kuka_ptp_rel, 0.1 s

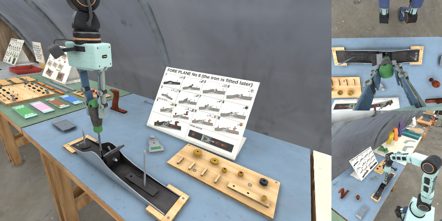R joints -4 12 -23 109 5 60 -35, 434 -116 207, 0 0 -100, -25 97 0, 31. Torso joints 311. Base. Camera 166 -558 423, 74 53 -41, 60 -80 4

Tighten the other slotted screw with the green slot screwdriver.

GRIP(21.6)
